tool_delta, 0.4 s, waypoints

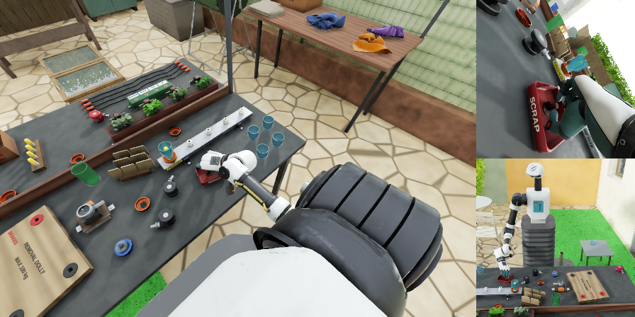R -125 712 455, -21 92 35, -95 -27 15, 10, tips 18 29 106, 18 64 107, 6 44 71, -10 42 62, -22 40 56. Base. Head -43 54. Camera 1530, 0 81 58, 100 0 0

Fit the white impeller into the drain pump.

R498501496500500500499t500500500i500500500m500500503r500499503l501499503 B500500500
